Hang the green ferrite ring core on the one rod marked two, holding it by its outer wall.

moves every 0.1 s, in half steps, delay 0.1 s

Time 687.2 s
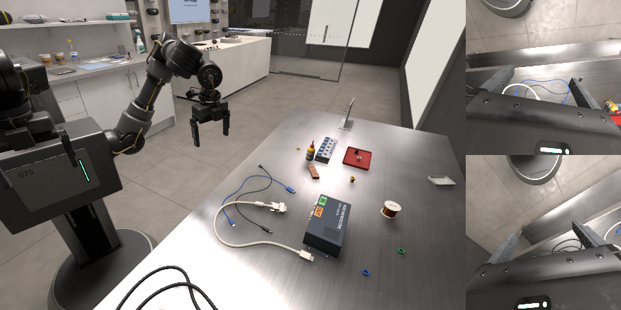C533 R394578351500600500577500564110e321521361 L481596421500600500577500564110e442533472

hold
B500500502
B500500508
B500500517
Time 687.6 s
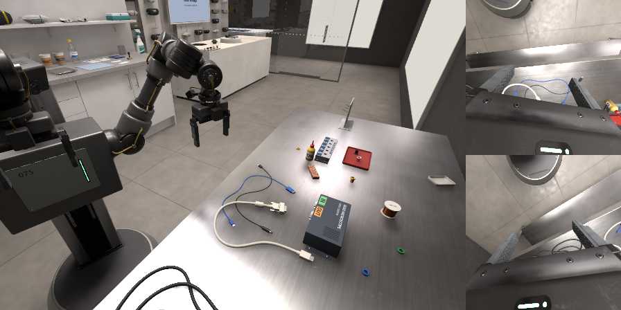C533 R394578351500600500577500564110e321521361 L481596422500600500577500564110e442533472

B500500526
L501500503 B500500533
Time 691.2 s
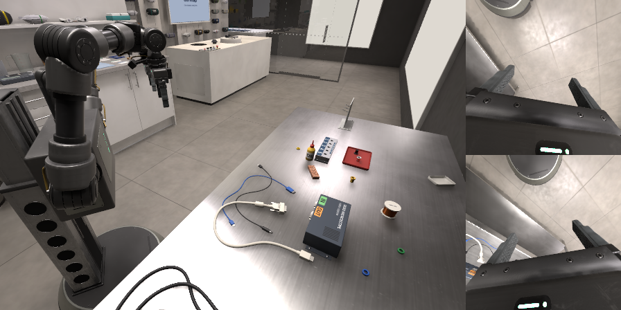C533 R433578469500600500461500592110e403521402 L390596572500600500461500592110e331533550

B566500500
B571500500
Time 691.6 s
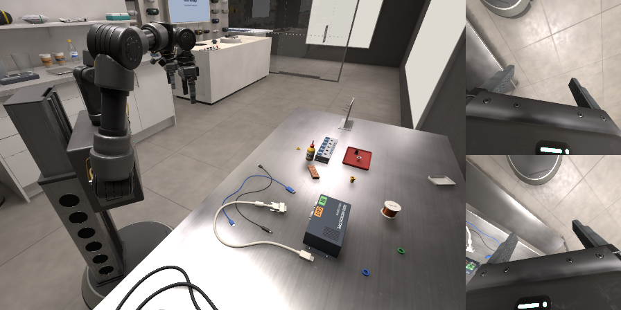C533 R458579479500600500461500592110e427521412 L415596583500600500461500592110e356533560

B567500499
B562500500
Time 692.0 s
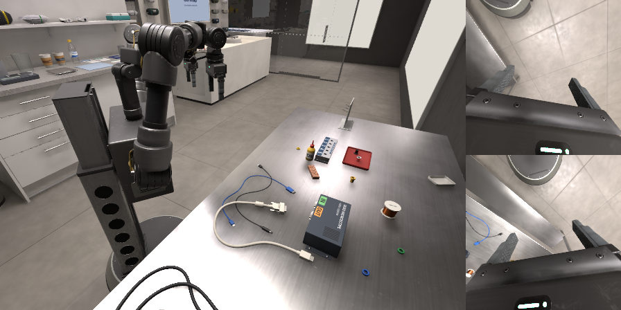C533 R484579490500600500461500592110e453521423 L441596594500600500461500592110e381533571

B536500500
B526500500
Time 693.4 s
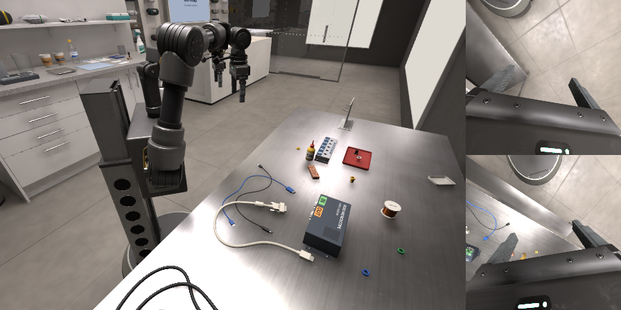C533 R505578481500600500477500597110e463521420 L481596590500600500477500597110e418533578

L501500498 B500500433
L501500498 B500500428
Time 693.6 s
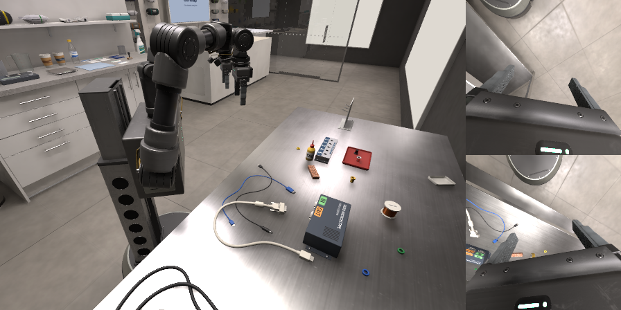C533 R506578472500600500486500599110e459521416 L492596583500600500486500599110e429533577

B500500424
R499500497 B500500420
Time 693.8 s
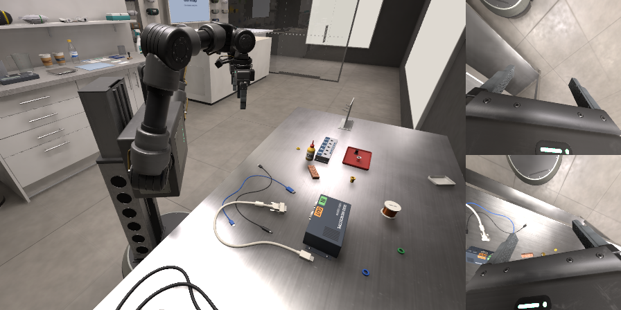C533 R507578462500600500496500600110e454521411 L504596574500600500496500600110e441533575

B500500418
L499498497 B500500415
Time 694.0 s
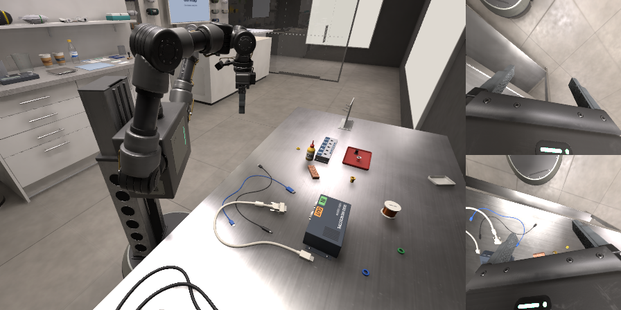C533 R507579449500600500510500599110e445521404 L520596560500600500510500599110e461533568

B500500413
B500500410
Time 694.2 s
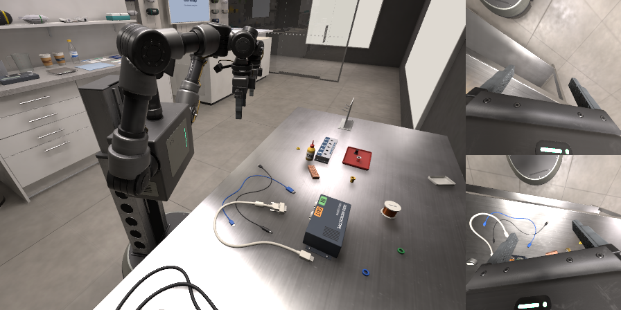C533 R505578437500600500522500597110e438521400 L531596546500600500522500597110e474533560

B500500411
L500500500 B500500411
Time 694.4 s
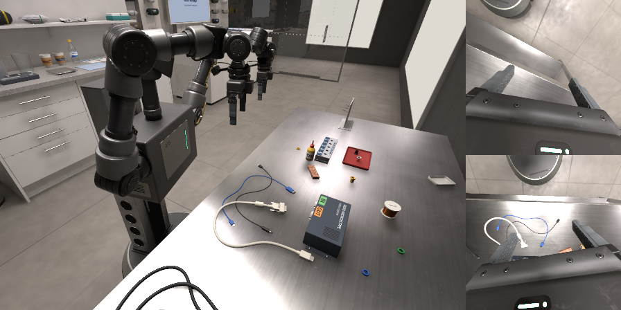C533 R502578428500600500532500595110e435521398 L539596533500600500532500595110e480533556

L500500500 B500500409
B500500409
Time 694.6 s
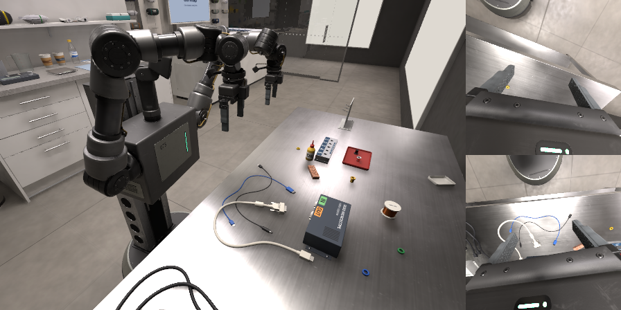C533 R497579416500600500543500590110e427521396 L548596516500600500544500590110e492533547

B500500410
B500500412
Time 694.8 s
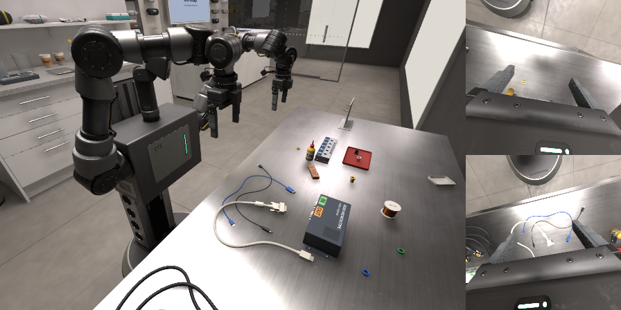C533 R491578406500600500555500584110e418521394 L554596498500600500555500584110e503533535

B500500414
B500500417
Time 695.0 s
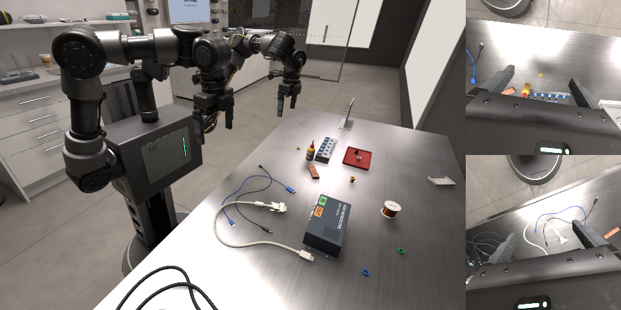C533 R484579396500600500565500576110e410521394 L558596480500600500565500576110e512533523

B500500421
B500500425
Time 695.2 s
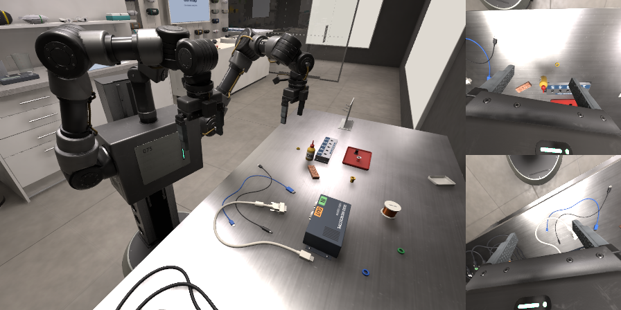C533 R476579387500600500573500568110e402521394 L559596462500600500574500568110e519533510

B500500428
B500500432
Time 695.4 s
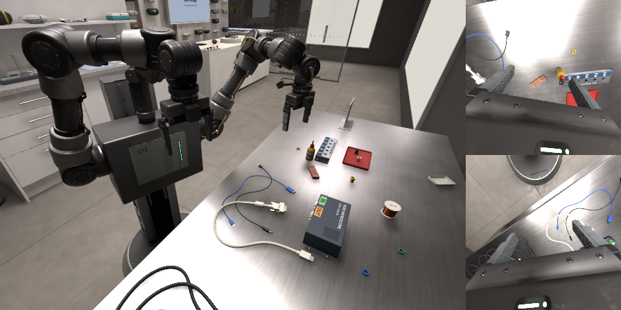C533 R468579381500600500580500559110e395521395 L559596446500600500580500559110e524533498

R500500500 L499500502 B500500437
B500500443
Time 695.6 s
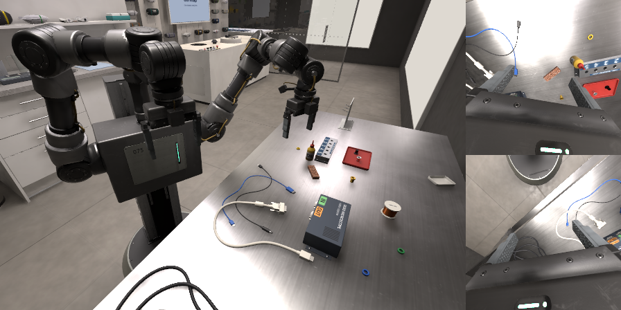C533 R458579374500600500587500549110e387521398 L556596428500600500587500549110e528533482

L501500503 B500500448
B500500454
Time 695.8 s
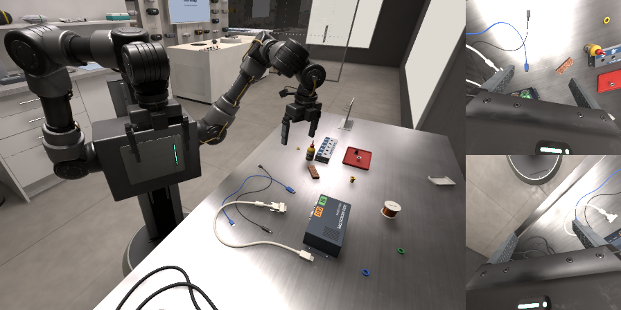C533 R453579372500600500590500544110e384521399 L554596419500600500590500544110e529533477

R502500501 B500500460
B500500467
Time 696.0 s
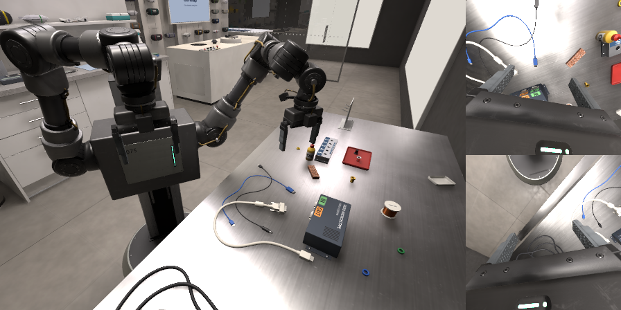C533 R447579369500600500593500538110e380521401 L551596410500600500593500537110e530533469

L501498503 B500500473
B500500480
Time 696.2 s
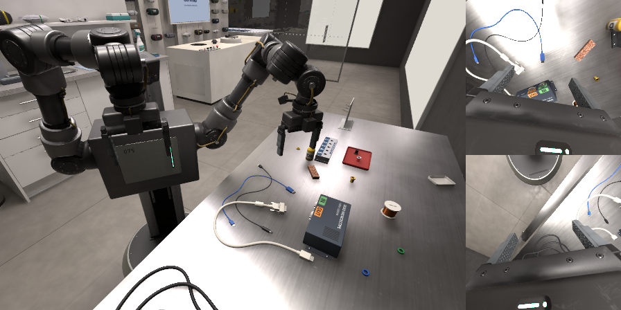C533 R442579367500600500594500533110e378521403 L548596403500600500594500533110e530533463

B500500487
R502498501 L501500503 B500500494
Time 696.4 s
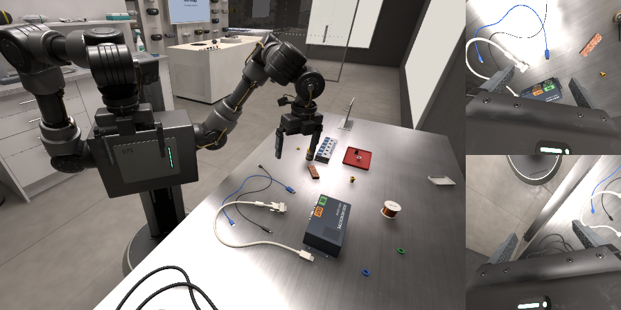C533 R439579366500600500595500530110e376521404 L547596399500600500595500530110e530533460

hold
hold
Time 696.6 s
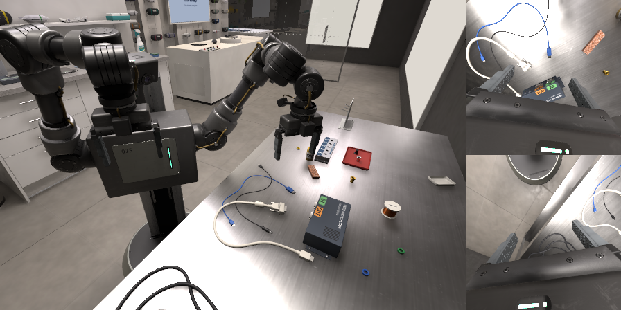C533 R438578366500600500596500529110e376521404 L546596397500600500596500529110e530533459

L500500500
hold
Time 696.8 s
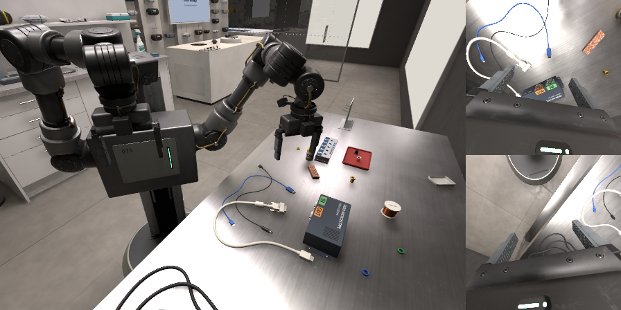C533 R439578366500600500596500529110e376521404 L546596397500600500596500529110e530533459

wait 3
L501500498500502500500
L504502493498506499500
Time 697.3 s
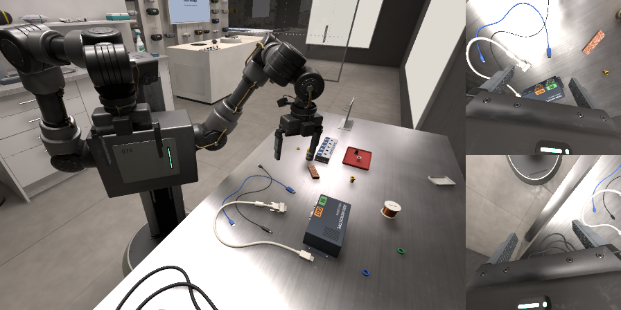C533 R439578366500600500596500529110e376521404 L546596397500600500596500529110e530533459

L511504486498514496500
L518508478497524493500e510506487
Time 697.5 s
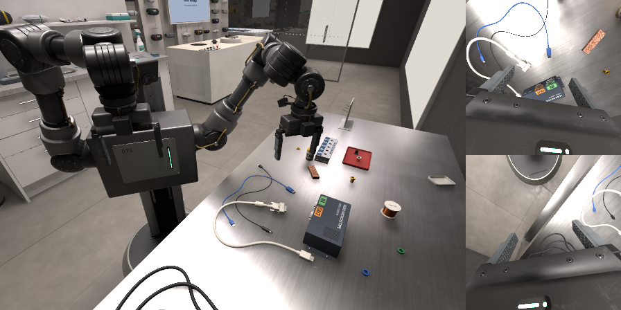C533 R439578366500600500596500529110e376521404 L546596397500600500596500527110e530533458

L526510469495534492500e514510480
L531514460494544490500e518514478
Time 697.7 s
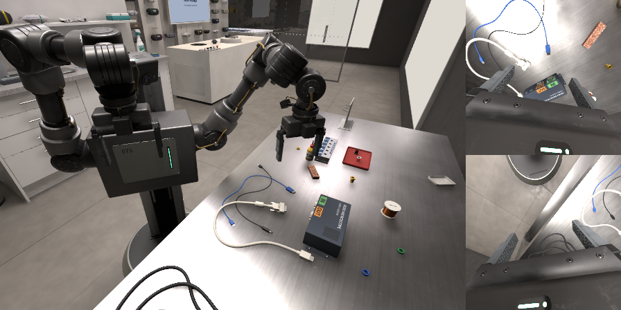C533 R439578366500600500596500529110e376521404 L548596395502600499598498520110e531533457

L539516451494552487500e518516474
L544518445493558484500e520518470
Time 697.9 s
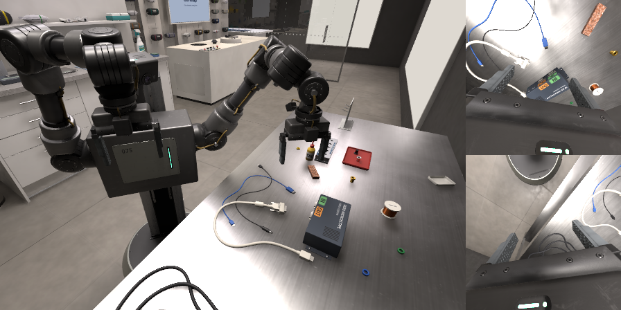C533 R439578366500600500596500529110e376521404 L551598391505600496600496506110e533535455

L549520438493564480500e524522468
L553522434494568478500e525524466
